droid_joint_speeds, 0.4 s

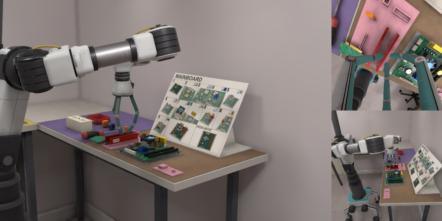R joints 111 32 -108 102 -80 77 -19, 491 -45 65, 0 0 -100, -6 -100 0, 21, tips 0 -17 199, 14 8 200, -14 8 199. Torso joints 270. Base. Camera -540 -1380 510, 67 71 -21, 73 -69 0

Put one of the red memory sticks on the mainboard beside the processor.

[-0.03, -0.01, -0.01, 0.00, -0.03, -0.02, 0.01, 0.88, 0.000, 0.000, 0.000, 0.000, 0.000, 0.000, 0.000, 0.000, 0.000, 0.000, 0.000, 0.000, 0.000]
